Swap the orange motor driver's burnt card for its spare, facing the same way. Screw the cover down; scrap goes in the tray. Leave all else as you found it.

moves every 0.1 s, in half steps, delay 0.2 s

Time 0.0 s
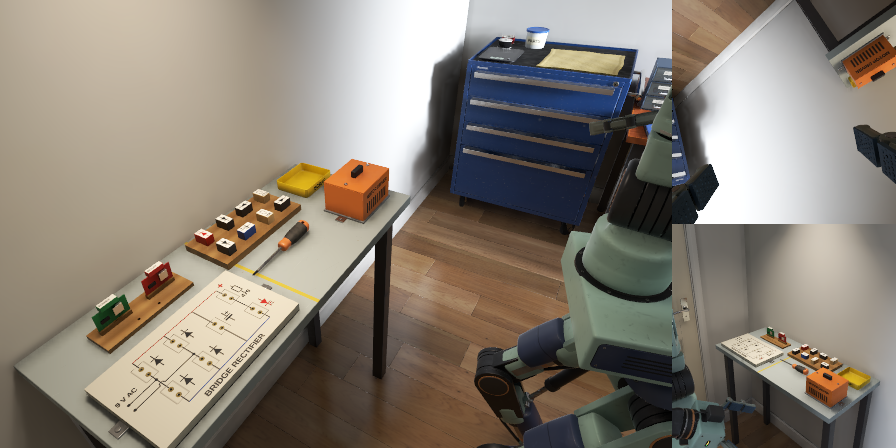C536 R637598470442547566420482443138e622503395

hold
R500496500
R500484500e500484500
R500468500e502466501
R500456500e498456499
R500446500e494456492
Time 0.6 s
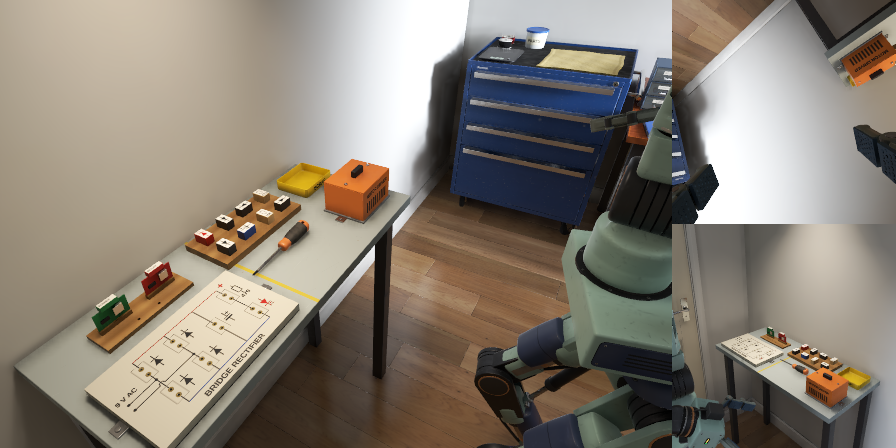C536 R637595470442547566420482443138e622500394

R500450500e497458495
R500456500e498458499
R500460500e502458501
R500460500e502458501
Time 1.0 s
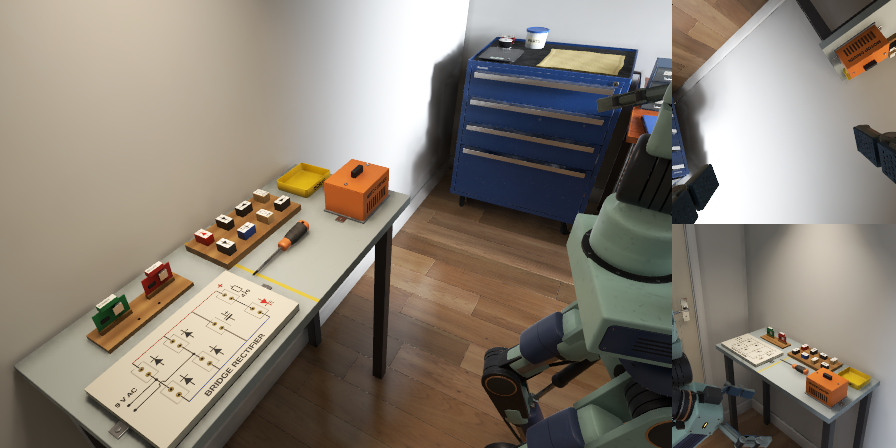C536 R637584470442547566420482443138e621490393

R500460500e502460501
R500462500e503460503
R500472500e507460511
R500488500e508474512
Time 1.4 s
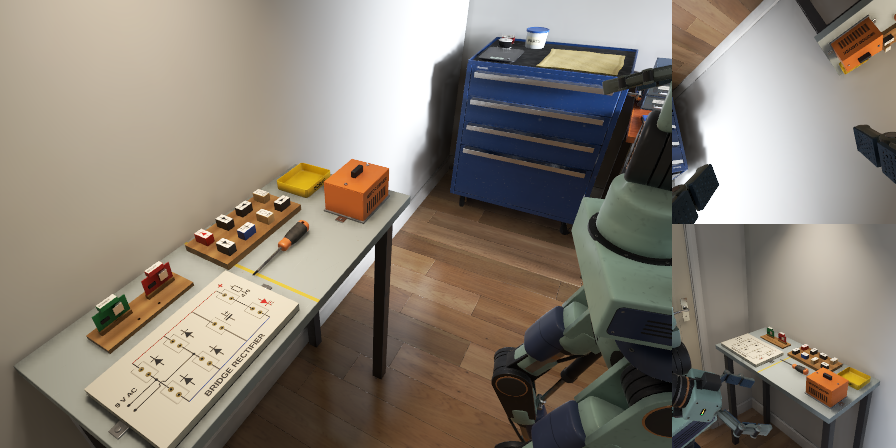C536 R637575470442547566420482443138e621481393

hold
hold
hold
hold
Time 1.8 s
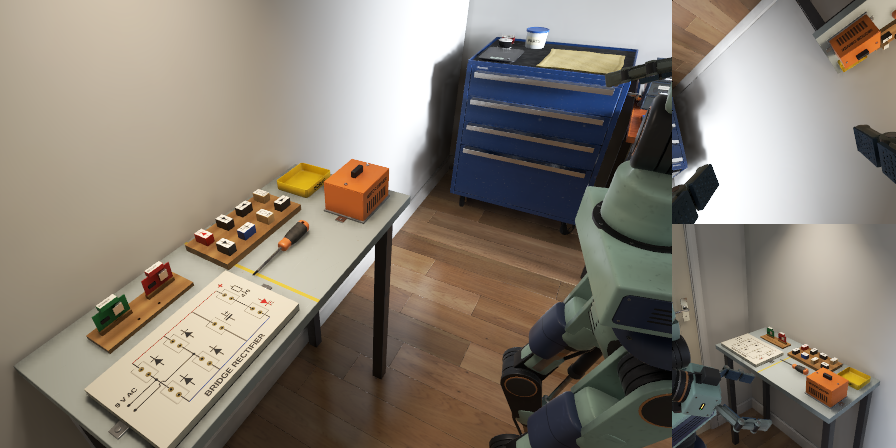C536 R637574470442547566420482443138e622478395

hold
B505503497
B513508491
B524515485
B533521479
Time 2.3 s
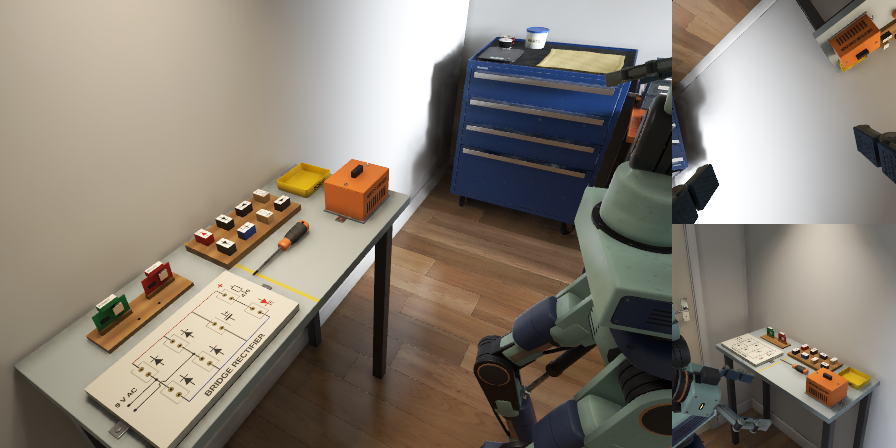C536 R635574469443547567419481444138e620478394

B542526473
B548529469
B552531467
B554532465
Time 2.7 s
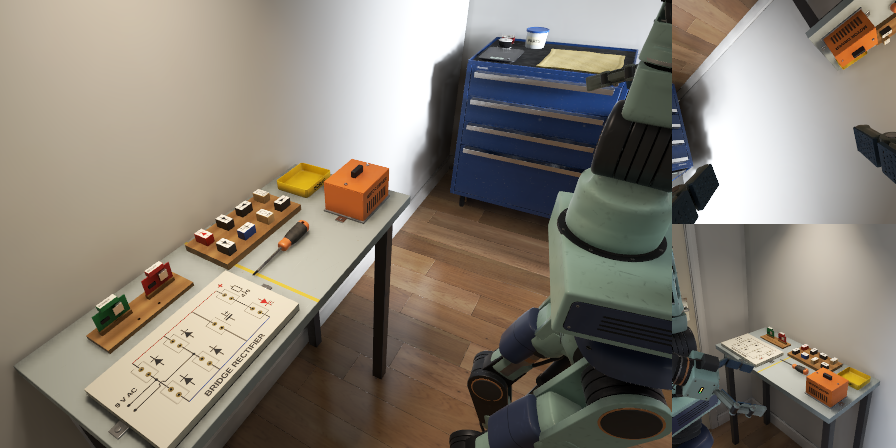C536 R622574463448547571415481450138e601478390

B554532465
B552532467
B548529470
B541525473
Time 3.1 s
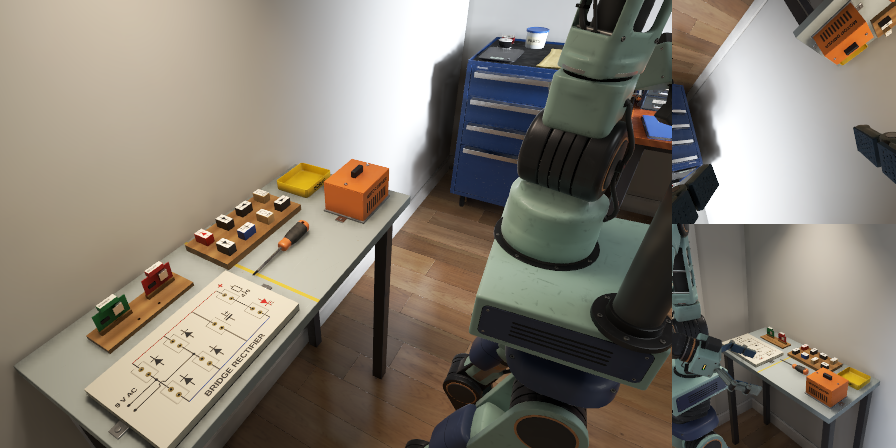C536 R605574457455547576411482459138e581478386

B533520478
B524515484
B514509490
hold
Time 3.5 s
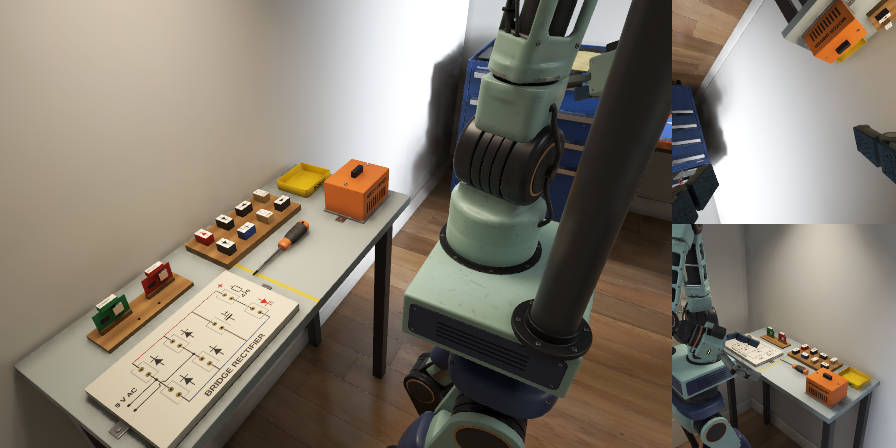C536 R590573453462547579408482466138e557478384

hold
hold
hold
hold
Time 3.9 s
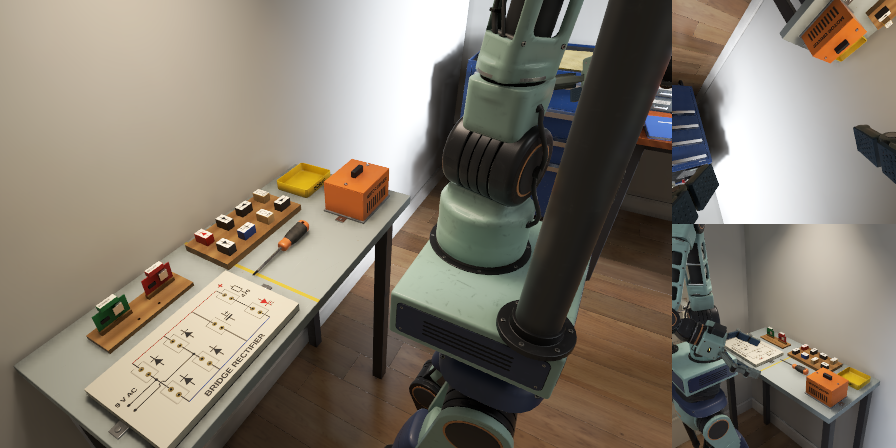C536 R590574453462547579408482467138e556478384

hold
R486500502498494499500
R467500505495488498500
R441500509493478497500
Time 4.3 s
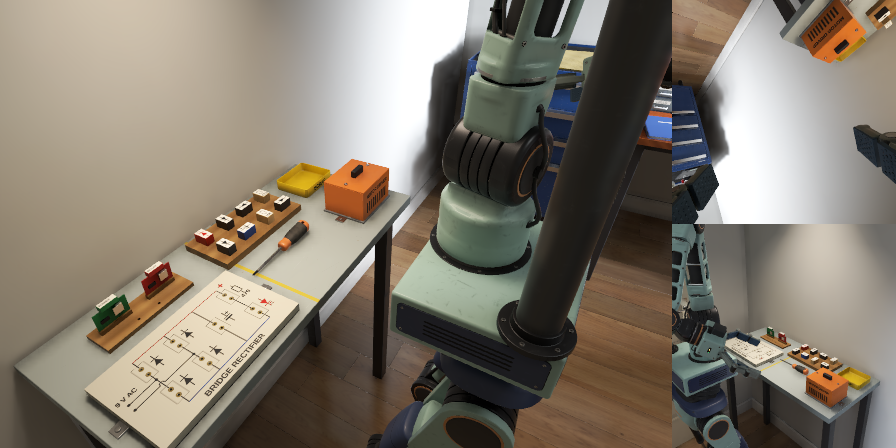C536 R589574453462548579408482466138e556478384

R423500511491470496500
R408500515491464496500
R399500516493460497500
R394500516493458497500
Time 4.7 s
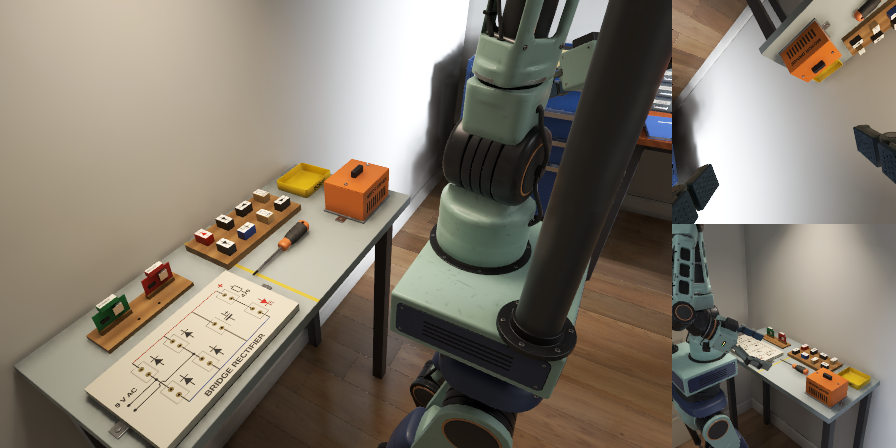C536 R575574455449553568415482451138e551478382

R394500516495460498500
R392500515499460497500
R395498514501460498460
R394498516503460499460
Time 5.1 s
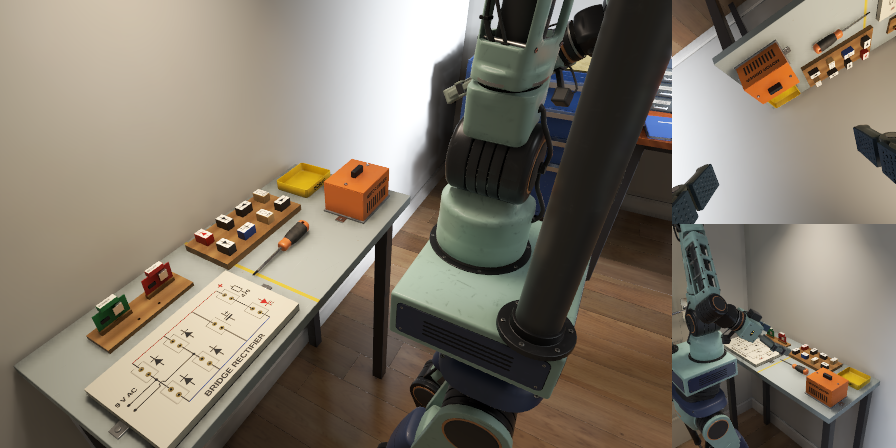C536 R549574458432558544436481426138e548477380

R394498516503462499460
R392500515504462500460
R392500515506462501460
R395500519506464501461
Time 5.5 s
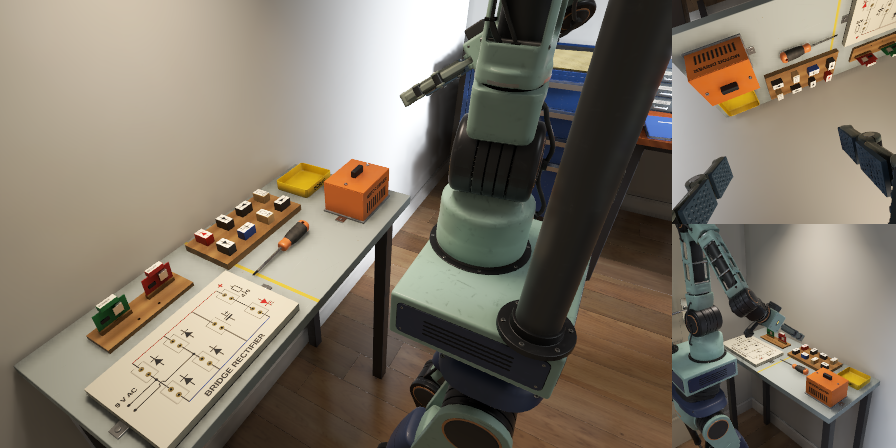C536 R529574461424559526457483412108e548477383

R395498519506464501500
R394498516508464501500
R394498516508466501500
R394500516508466501500
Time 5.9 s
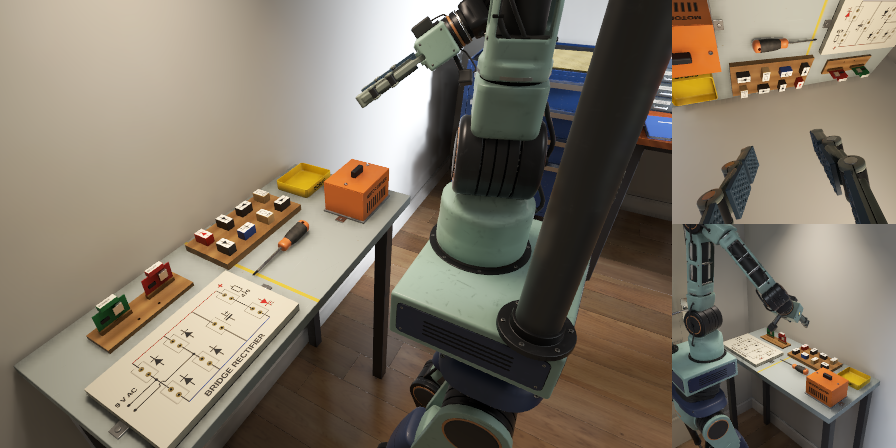C536 R503574465419559503487488402062e549478394

R396502517509466500500e496514562
R398510518511466500500
R402522518510466502500
R417550513509464500500
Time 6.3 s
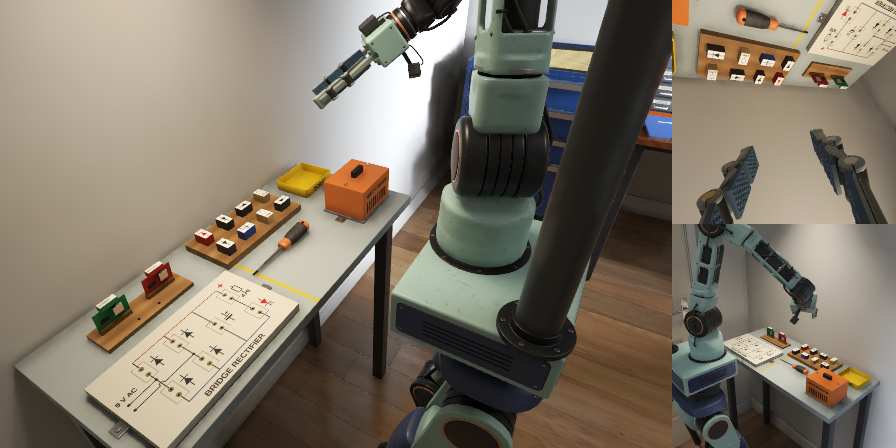C536 R481575468421560485514494401062e547481408

R440578512509464500500
R466596507509464500500
R488606503507464499500
R497608501507464499500
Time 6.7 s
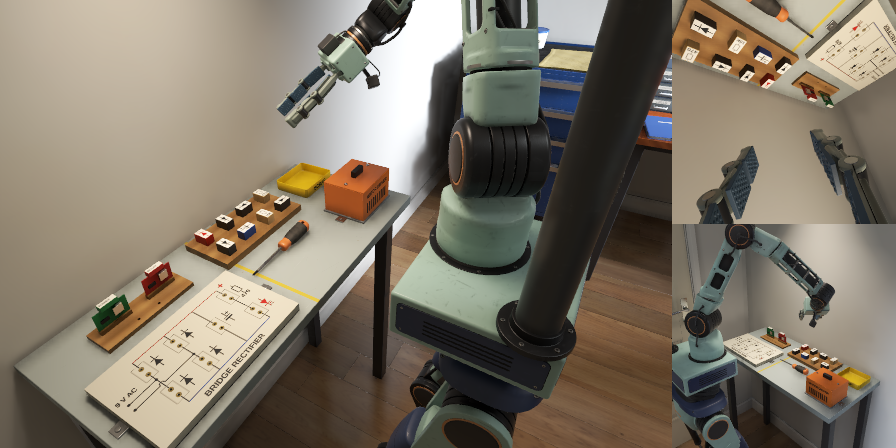C536 R468587470427561469538499407062e544488424

R502608501506464496500
R502608501506462496500
R501606498504462495500
R501600498502462496500
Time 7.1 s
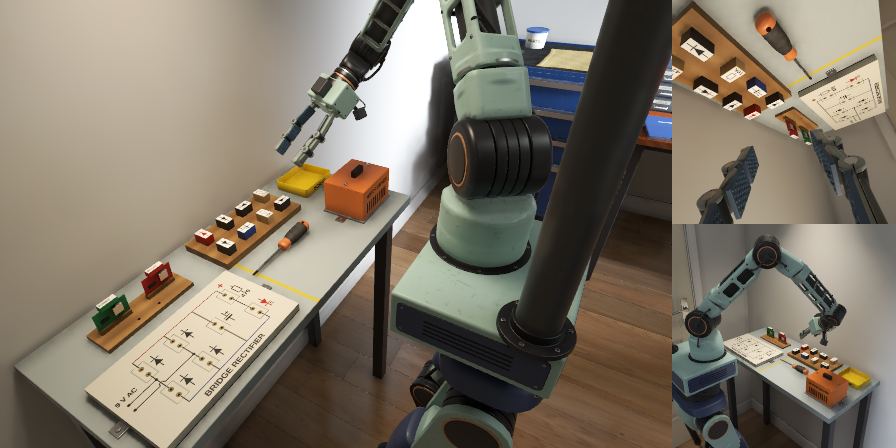C536 R467613470441564450566502425062e537507448

R503592499502466496500
R502568501502476496500e476562533
R501544498502482496500
R501520498
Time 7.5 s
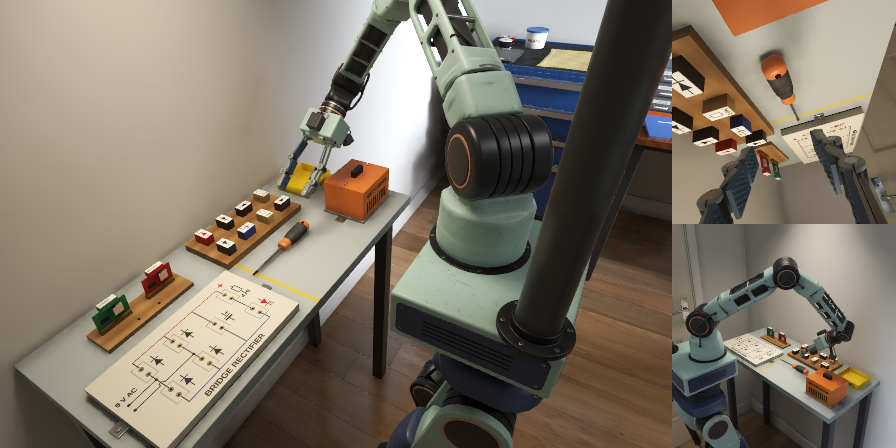C536 R467632470457565438582500443062e530525459

hold
hold
hold
hold
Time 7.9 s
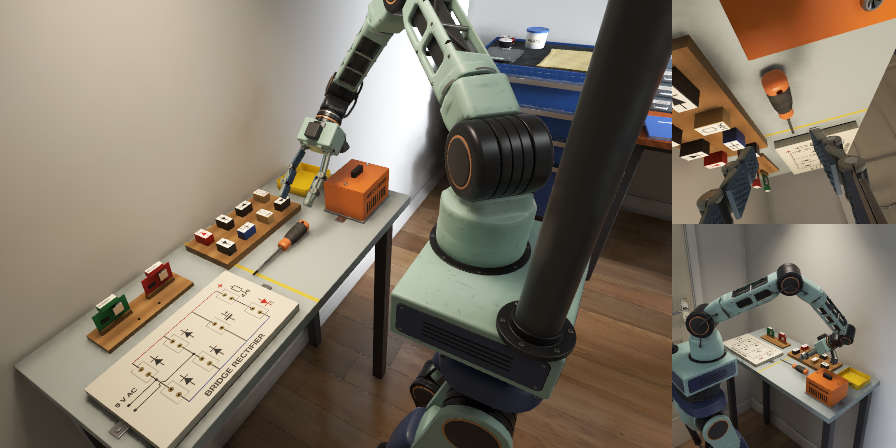C536 R467635469460566436585500447062e528527460

hold
R499506497503500497500
R498516495509500495497
R495530487516500489500
R495540482522498486495
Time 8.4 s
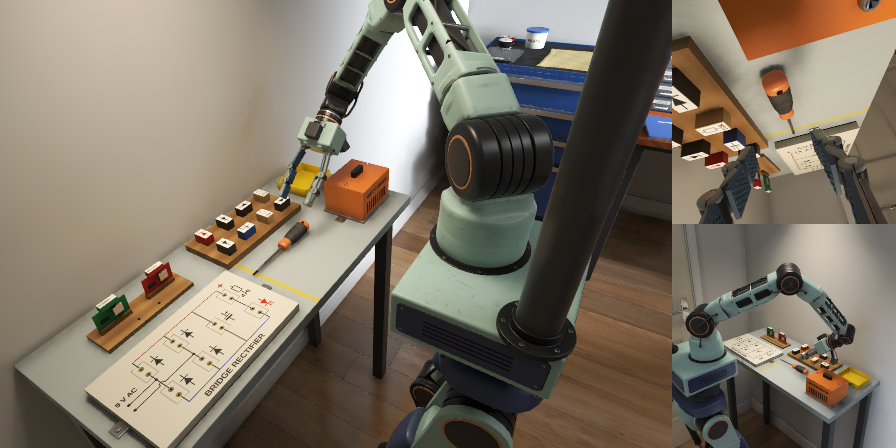C536 R467636469461568438584500446062e528526459

R493546481524498485500
R495548482524500485500
R496546485518500488500
R498542490511500494500
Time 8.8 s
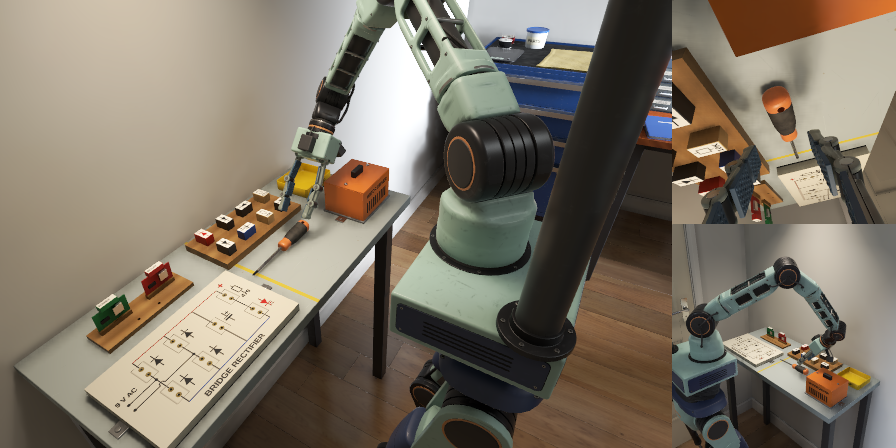C536 R466645465469580449585500447057e521521455

R498538495
R497528497
R498514499
hold
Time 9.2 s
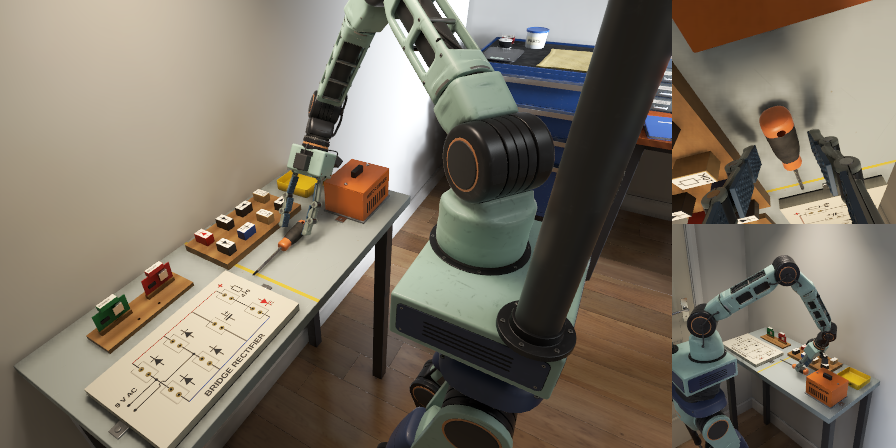C536 R466653463472585455585500447057e518522455

hold
R500500500500500500460
R498500499500500500460
R498500499500500500460
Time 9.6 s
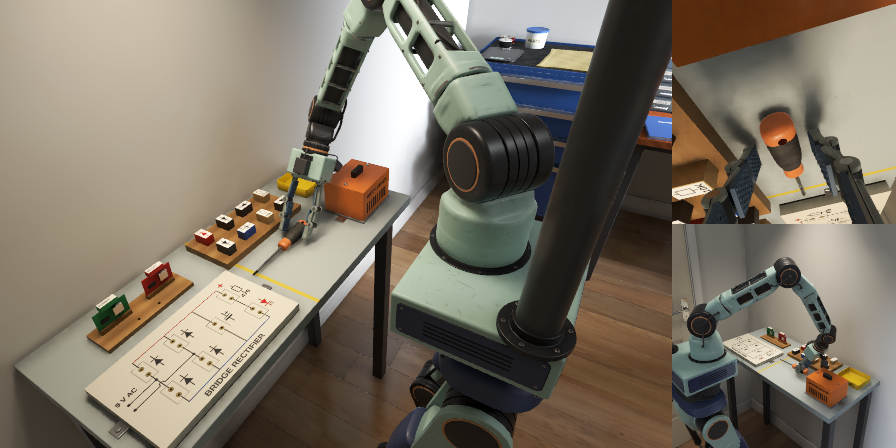C536 R466655463472585455585500447057e518524455

R500500500500500500460
R500500500500500500465
hold
hold
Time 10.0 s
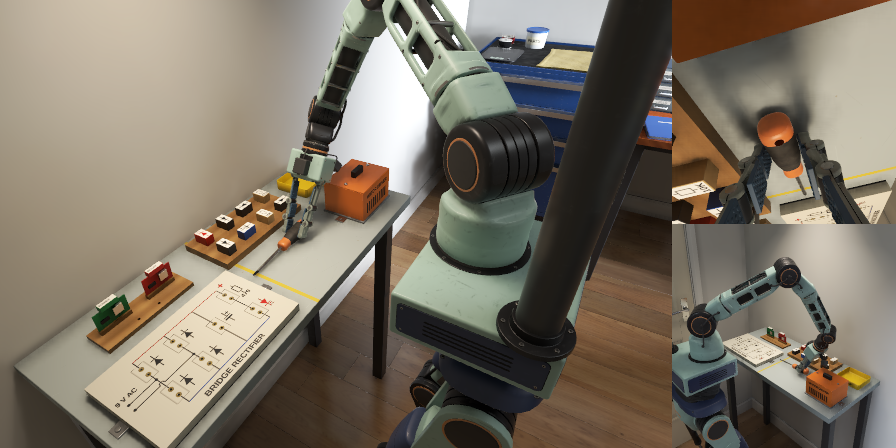C536 R465655463472585455585500447033e518524455

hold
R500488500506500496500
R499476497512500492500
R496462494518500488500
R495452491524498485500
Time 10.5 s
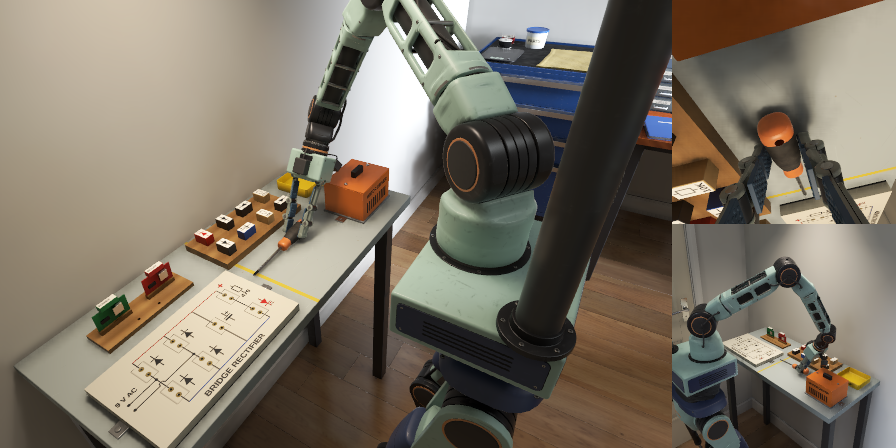C536 R465653463473587458585500447032e516520452

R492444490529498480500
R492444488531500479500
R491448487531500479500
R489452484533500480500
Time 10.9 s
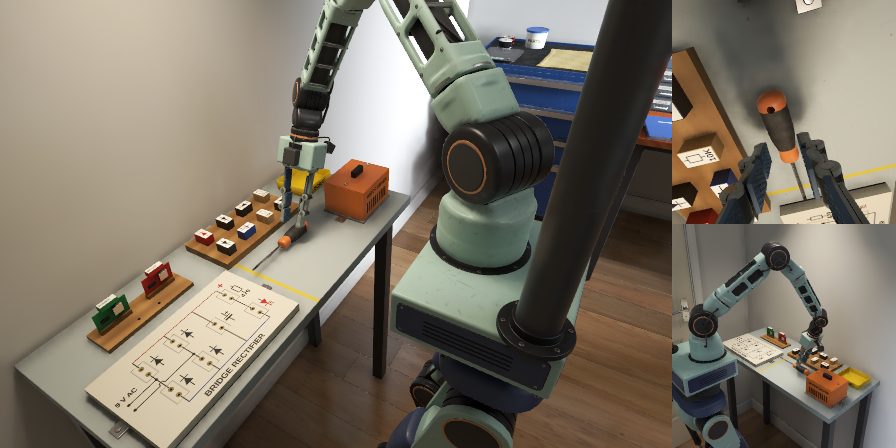C536 R464644461483594472585500448033e511508440

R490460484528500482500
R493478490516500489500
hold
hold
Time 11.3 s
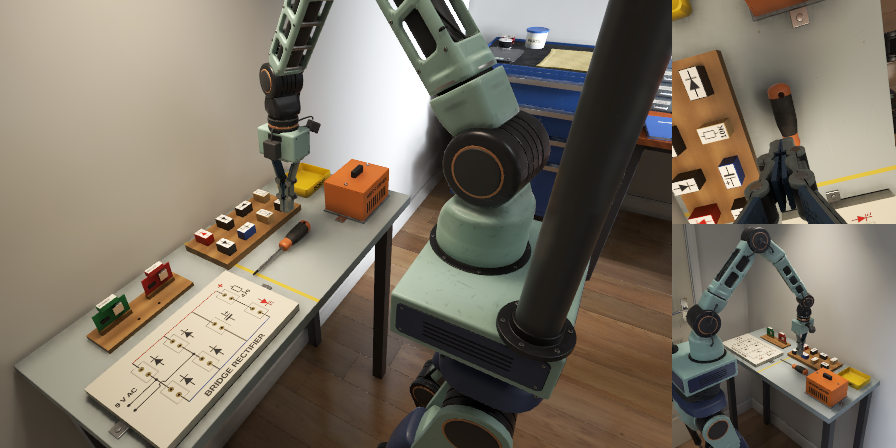C536 R462633458497600497585501447000e503497417

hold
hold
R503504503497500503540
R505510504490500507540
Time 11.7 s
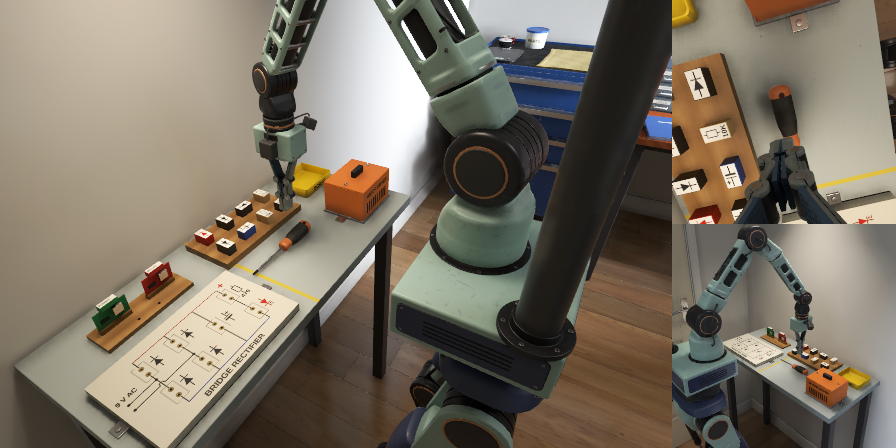C536 R462633458498600497585500447000e503497417

R507518508482500510540
R508524510476500514540
R512528512473500516538
R512530512472500518500
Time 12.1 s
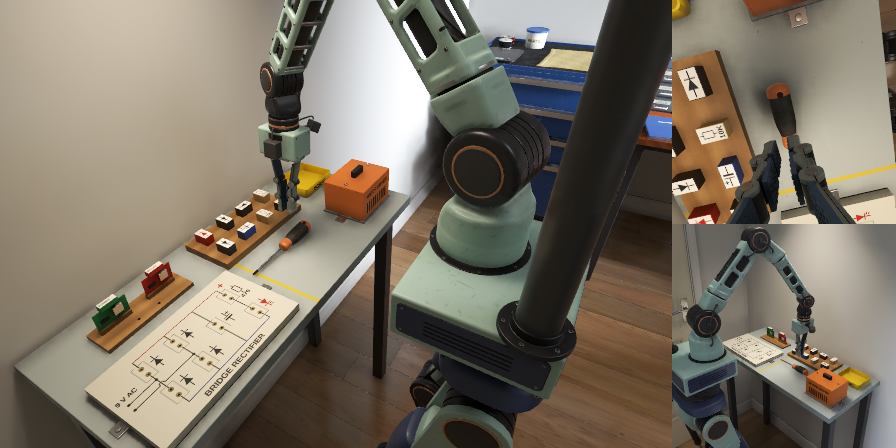C536 R463636459493599488585500447025e507500427

R512530512472500518500
R512532512472500518500
R511536509473500516500
R508540506478500514500
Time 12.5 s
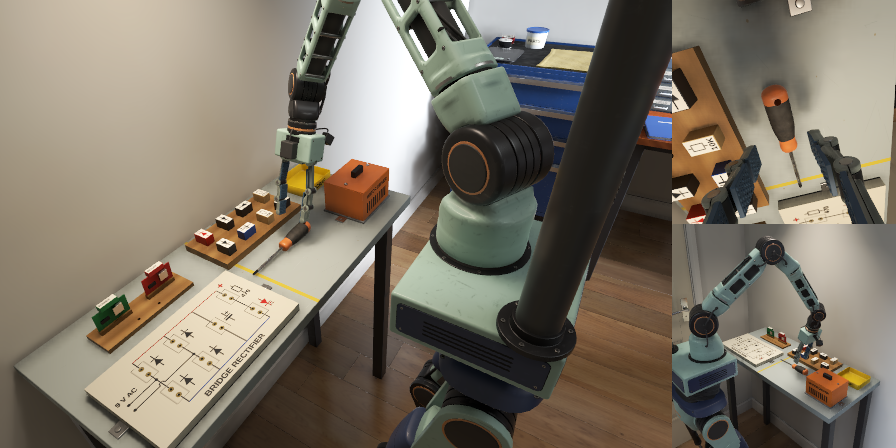C536 R466642462480593468585500447056e514510443

R504540502487500509500
R500538500494500504500
R497534497
R499528497
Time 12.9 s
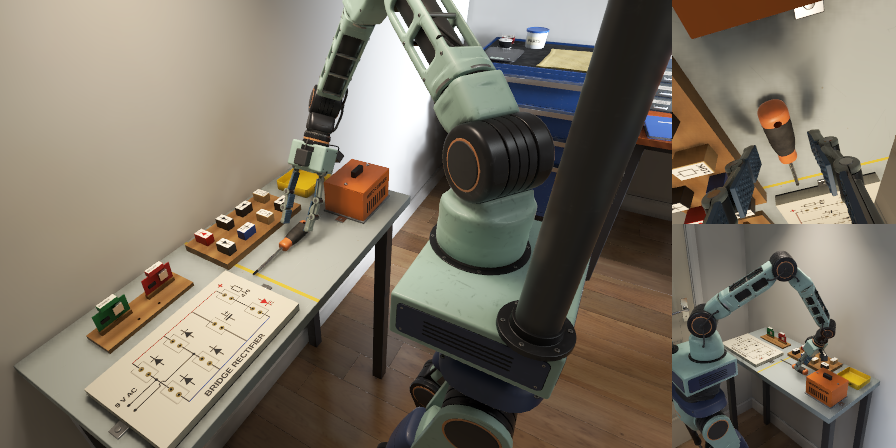C536 R467650463473585456585500447056e518519452

R500514500
R500504500
hold
R500500500500500500460
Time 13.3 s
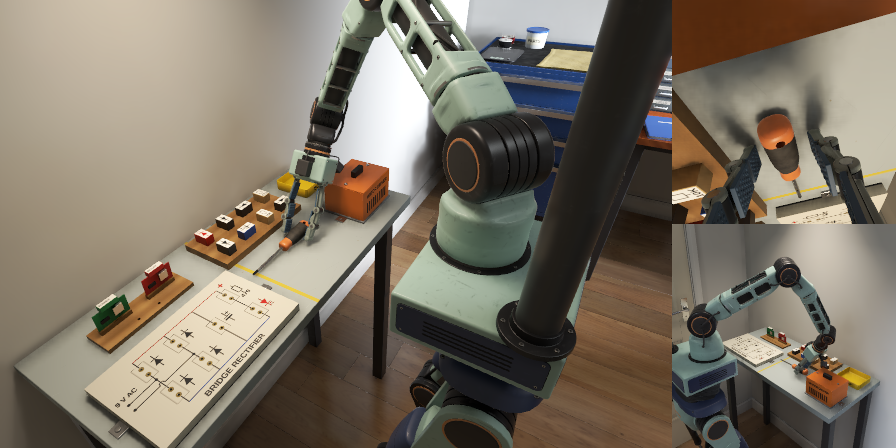C536 R467655462472585455585500447056e517524455

R500500500500500500460
R500500500500500500460
R500500500500500500460
R500500500500500500466
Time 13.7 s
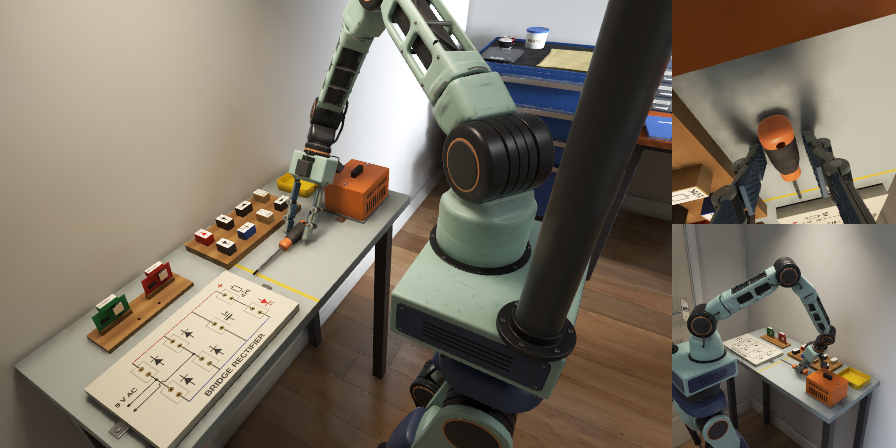C536 R467655462472585455585500447034e517524455

hold
hold
hold
R499486497505500498500
R499470497512500492500
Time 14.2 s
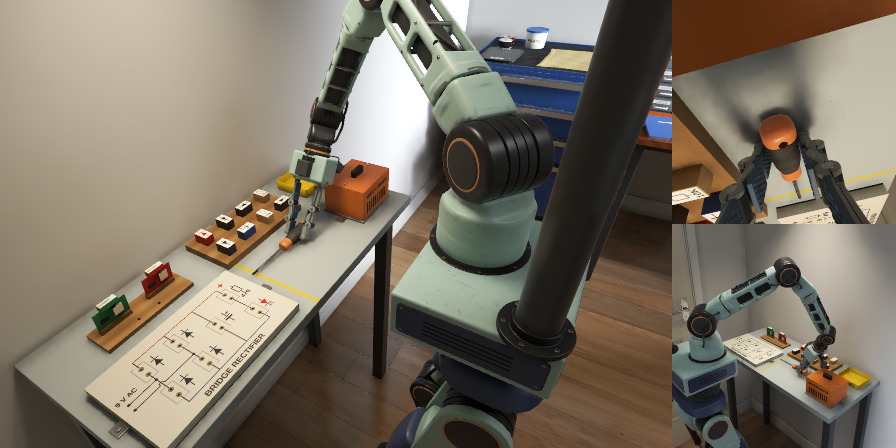C536 R467655463472585455585500447033e517524455

R496454494519500487500
R493446490525500483500
R492442490530500483500
R492444488531500481500
